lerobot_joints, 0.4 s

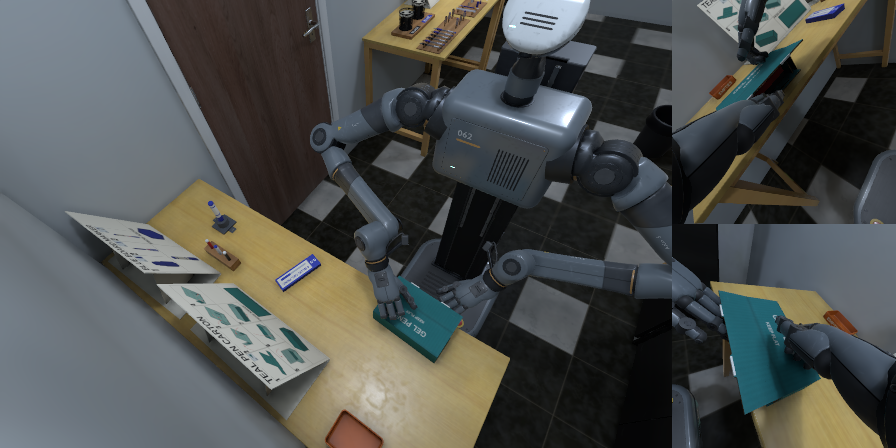R joints 25 61 -63 128 38 -44 37, 420 -66 66, -16 13 -98, 75 66 -3, 0, tips 67 95 80, 27 81 105, 6 84 109, -16 79 105. L joints 19 69 -90 132 -22 -47 85, 295 89 9, -3 -8 -100, -88 48 -1, 24, tips 58 -103 74, 33 -143 96, 6 -145 109, -22 -141 101. Torso joints 666. Base. Camera 784 109 1021, -41 -41 -81, -59 80 -10
{"right_j1.pos": 24.8, "right_j2.pos": 61.1, "right_j3.pos": -62.6, "right_j4.pos": 127.5, "right_j5.pos": 37.7, "right_j6.pos": -44.5, "right_j7.pos": 36.6, "right_grip.pos": 0, "right_thumb_x.pos": 66.6, "right_thumb_y.pos": 94.9, "right_thumb_z.pos": 79.6, "right_index_x.pos": 27.2, "right_index_y.pos": 80.9, "right_index_z.pos": 104.8, "right_middle_x.pos": 5.6, "right_middle_y.pos": 84.4, "right_middle_z.pos": 109.0, "right_ring_x.pos": -15.7, "right_ring_y.pos": 78.5, "right_ring_z.pos": 105.3, "left_j1.pos": 19.2, "left_j2.pos": 68.5, "left_j3.pos": -90.3, "left_j4.pos": 132.0, "left_j5.pos": -21.6, "left_j6.pos": -46.6, "left_j7.pos": 84.6, "left_grip.pos": 25, "left_thumb_x.pos": 57.7, "left_thumb_y.pos": -103.1, "left_thumb_z.pos": 73.7, "left_index_x.pos": 33.3, "left_index_y.pos": -142.5, "left_index_z.pos": 96.2, "left_middle_x.pos": 5.6, "left_middle_y.pos": -144.7, "left_middle_z.pos": 109.5, "left_ring_x.pos": -21.5, "left_ring_y.pos": -141.0, "left_ring_z.pos": 100.8, "t1.pos": 666.2, "forward.pos": 0.0, "left.pos": 0.0, "turn_left.pos": 0.0}

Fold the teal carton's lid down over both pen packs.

{"right_j1.pos": 24.7, "right_j2.pos": 60.7, "right_j3.pos": -63.1, "right_j4.pos": 126.9, "right_j5.pos": 38.1, "right_j6.pos": -44.9, "right_j7.pos": 36.6, "right_grip.pos": 0, "right_thumb_x.pos": 66.6, "right_thumb_y.pos": 94.9, "right_thumb_z.pos": 79.6, "right_index_x.pos": 27.1, "right_index_y.pos": 80.5, "right_index_z.pos": 104.5, "right_middle_x.pos": 5.6, "right_middle_y.pos": 84.4, "right_middle_z.pos": 113.2, "right_ring_x.pos": -15.8, "right_ring_y.pos": 78.4, "right_ring_z.pos": 105.4, "left_j1.pos": 16.6, "left_j2.pos": 85.9, "left_j3.pos": -88.6, "left_j4.pos": 134.6, "left_j5.pos": -27.5, "left_j6.pos": -26.1, "left_j7.pos": 82.5, "left_grip.pos": 29, "left_thumb_x.pos": 58.2, "left_thumb_y.pos": -103.3, "left_thumb_z.pos": 73.8, "left_index_x.pos": 33.5, "left_index_y.pos": -142.2, "left_index_z.pos": 96.2, "left_middle_x.pos": 5.6, "left_middle_y.pos": -153.2, "left_middle_z.pos": 102.0, "left_ring_x.pos": -21.6, "left_ring_y.pos": -144.7, "left_ring_z.pos": 95.7, "t1.pos": 666.0, "forward.pos": 0.0, "left.pos": 0.0, "turn_left.pos": 0.0}
